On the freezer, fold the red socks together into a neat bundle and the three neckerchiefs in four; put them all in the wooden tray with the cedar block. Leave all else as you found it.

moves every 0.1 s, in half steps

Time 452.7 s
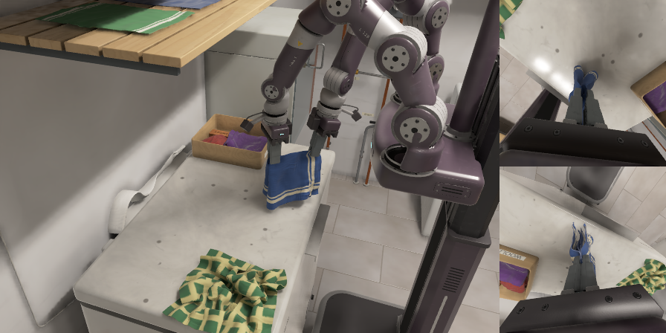C533 R550659513481598497533504406004e591540528 L520659503502600506467495594010e552543481

R502478529503474501500 L513480502503474501500
R502482529503472501500 L513480502503472501500
R501484531504472500500 L515480503502472499500
R501484531504474500500 L516482505502474499500
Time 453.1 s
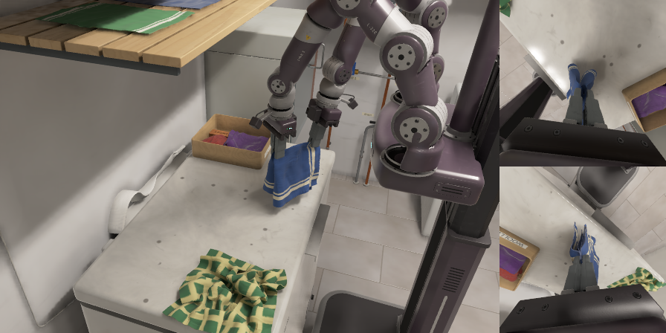C533 R549654519481598495552506415004e592536533 L522654503501600508448493585010e556540480

R500484530503474501500 L517484506503474501500
R500484530503472501500 L517484506503474501500
R499486530504472500500 L517486506503474501500
R498486529504474500500 L516486509504476500500
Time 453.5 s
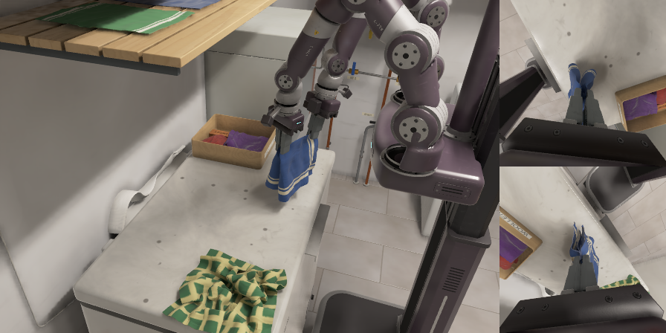C533 R549651526482598493568508427004e593534538 L526651505498599510432491573009e560537479

R496488530504474500500 L515486510504476500500
R496488530504476500500 L515488510503476501500
R495490528504476503500 L516488512502476499500
R495490528504476503500 L516488512504478498500
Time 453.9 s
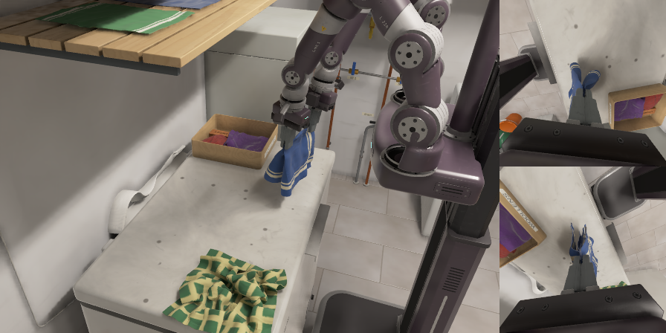C533 R548649533483598492580510441004e595534541 L529649507496599512420490559004e564535479

R494490526504478500500 L514490513504478500500
R493492524504480500500 L514492513503478501500
R493494524503480501500 L514492513503480501500
R495494521503480501500 L511492512503482501500
